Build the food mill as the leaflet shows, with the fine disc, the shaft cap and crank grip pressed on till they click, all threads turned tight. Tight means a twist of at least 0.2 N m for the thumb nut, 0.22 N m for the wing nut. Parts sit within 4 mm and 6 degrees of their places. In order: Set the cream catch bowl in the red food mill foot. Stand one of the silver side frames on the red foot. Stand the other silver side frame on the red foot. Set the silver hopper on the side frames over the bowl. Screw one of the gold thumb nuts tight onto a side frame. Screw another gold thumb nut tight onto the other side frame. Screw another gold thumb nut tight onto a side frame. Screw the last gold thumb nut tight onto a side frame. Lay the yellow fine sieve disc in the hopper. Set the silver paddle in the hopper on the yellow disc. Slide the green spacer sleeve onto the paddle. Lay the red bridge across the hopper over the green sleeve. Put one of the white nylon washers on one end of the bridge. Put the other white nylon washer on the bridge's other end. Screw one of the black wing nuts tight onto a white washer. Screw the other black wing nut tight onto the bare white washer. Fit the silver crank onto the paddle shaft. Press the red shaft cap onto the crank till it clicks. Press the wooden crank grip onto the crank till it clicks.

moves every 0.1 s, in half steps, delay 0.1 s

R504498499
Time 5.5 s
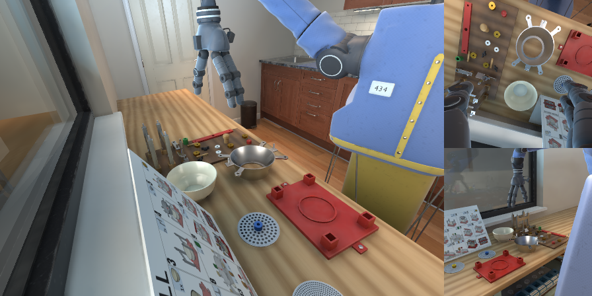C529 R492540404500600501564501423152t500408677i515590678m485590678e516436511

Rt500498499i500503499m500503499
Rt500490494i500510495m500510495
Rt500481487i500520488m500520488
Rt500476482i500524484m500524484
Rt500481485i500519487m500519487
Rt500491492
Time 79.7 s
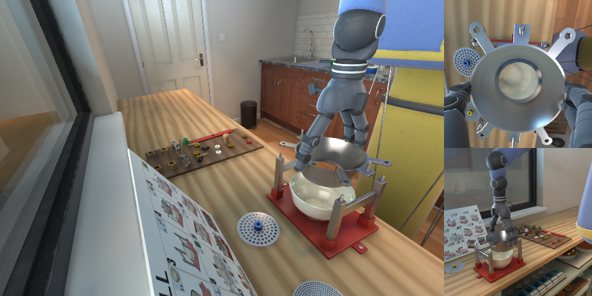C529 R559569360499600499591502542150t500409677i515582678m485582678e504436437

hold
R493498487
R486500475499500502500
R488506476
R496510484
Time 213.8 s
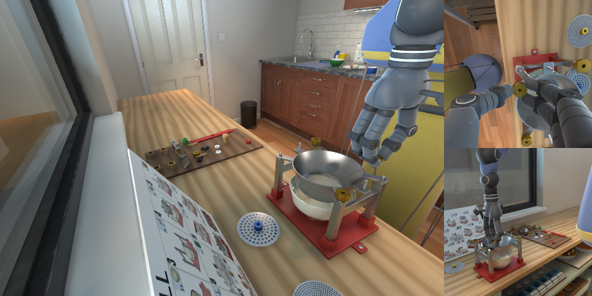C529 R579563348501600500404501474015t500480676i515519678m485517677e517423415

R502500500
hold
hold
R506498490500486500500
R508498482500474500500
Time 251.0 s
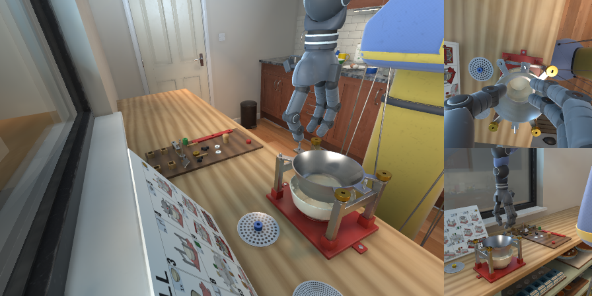C529 R545556369501600500586499551038t500469676i515530678m485530678e505414448

R406526580500476502500e480510597
R407526578500478500500e483512594
R409530577500478500500e487518592
R407532578500476502500e489520585
R409536577500476502500e486550596
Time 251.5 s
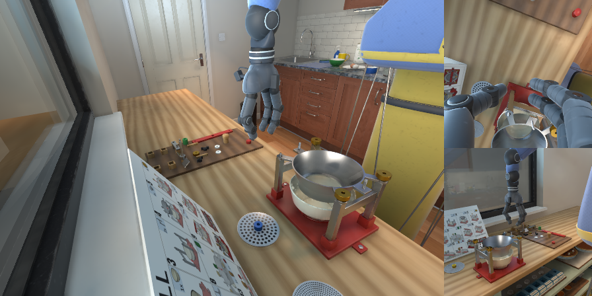C529 R520564390501600500573500568038t500469676i515530678m485530678e500416474

R409534575500476502500e482586615
R407538578500478502500e487596618
R407540578500478502500e496578604
R410540573500476502500e502562586
R412542572500476502500e505564575
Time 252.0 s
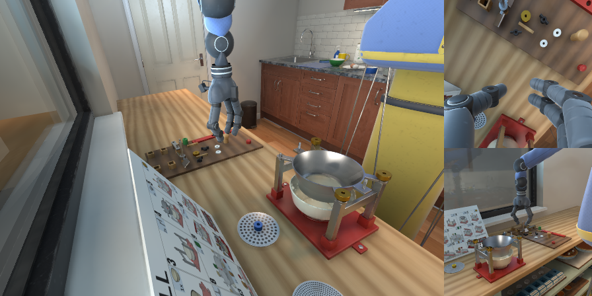C529 R495575411501600500557500582038t500469676i515530678m485530678e497433501

R412544572500480502500
R414548572500486502500
R419546566499490502500
R432546559
R451538543500498502500
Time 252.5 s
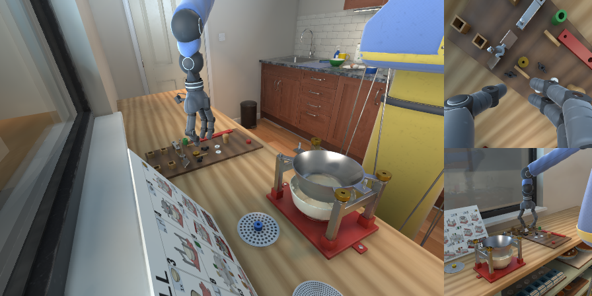C529 R473588430501600500545500589038t500469676i515530678m485530678e499445516

R471528525
R490514509
R498502500
hold
R504496499
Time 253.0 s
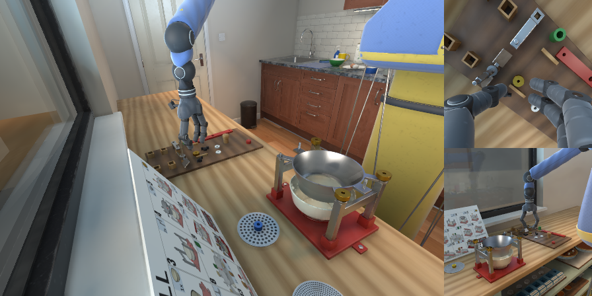C529 R466593435501600500545500590038t500469676i515530678m485530678e499448519

hold
hold
R501510498e496506493
R500526498e495512487
R501538498e494524485
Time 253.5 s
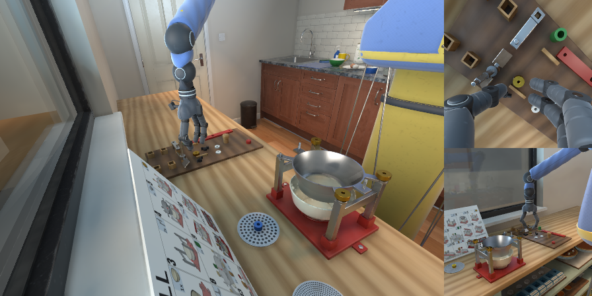C529 R466595434500600500545500590038t500469676i515530678m485530678e499449518

R504544501
R502534500
R504526501t500503500i500497500m500496500
R504514501t500511500i500489500m500488500e505540511
R504504499e503532514
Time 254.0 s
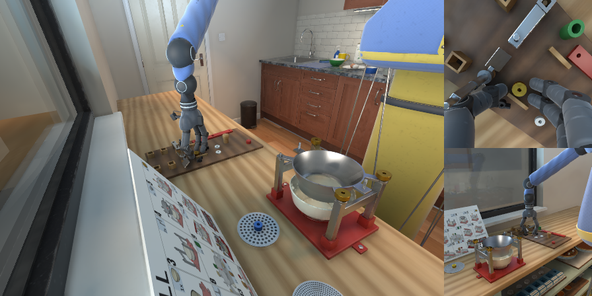C529 R466605435500600500544499590034t500471676i515528678m485528678e498454515

R502500501t500500501i500500501m500499500
Rt500502499i500498499m500498499
Rt500506497i500495498m500495498
Rt500509497i500493498m500492498
Rt500506498m500495499
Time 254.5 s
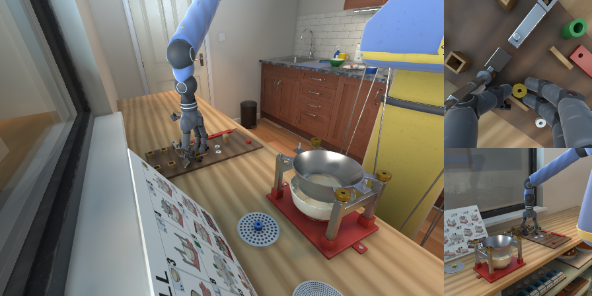C529 R466605434500600500545500589017t500479675i515520677m485519677e499458517

Ri500496499m500497499
Rt500506498m500497499
Ri500496499
Rt500507498i500495499m500496499
R504494499
R504492499t500509497i500494498m500495498
Ri500493498
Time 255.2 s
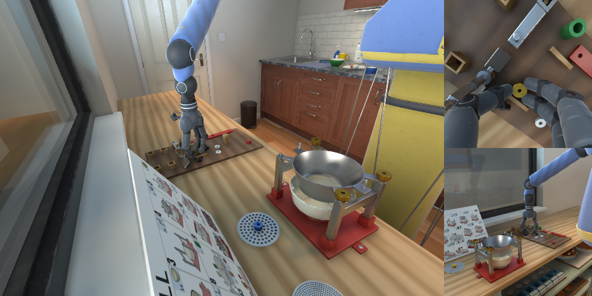C529 R466605435500600500545500589016t500480675i515520677m485518677e499457517

Rm500494498
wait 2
R502496500
hold
R502494500
hold
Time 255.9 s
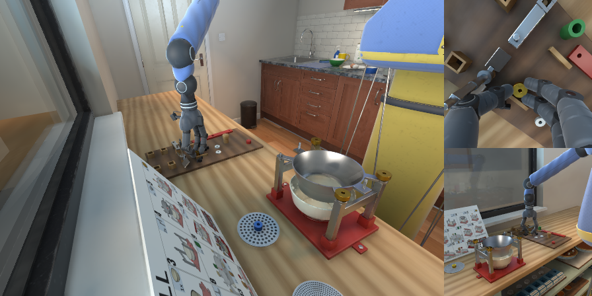C529 R466604435500600500545500589015t500481675i515520677m485517677e499457517

hold
hold
R504476499
R507454496500498500500i500492497
R523430482498490500500
R543420465500476500500
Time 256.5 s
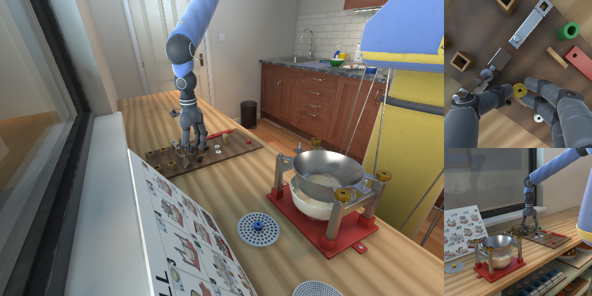C529 R466600434500600500544500590015t500481675i515520677m485518677e499455519

R560418451500454500500e495452481
R574426439502434500500
R581434434502422500500
R586444430502416500500
R584444431500416498500e495460444
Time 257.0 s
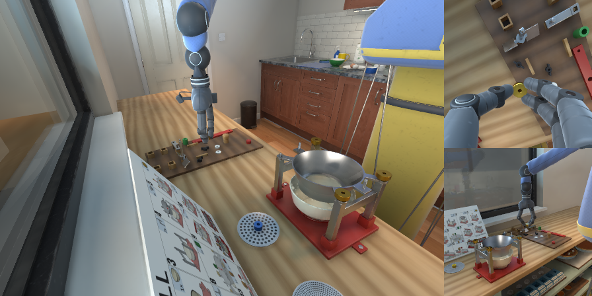C529 R481581422499600500500500600015t500481675i515519677m485517677e498443513

R586450430500418498500e495456437
R589454432500418498500
R590454427500416500500
R594460426502416500500
R593464424501416498500
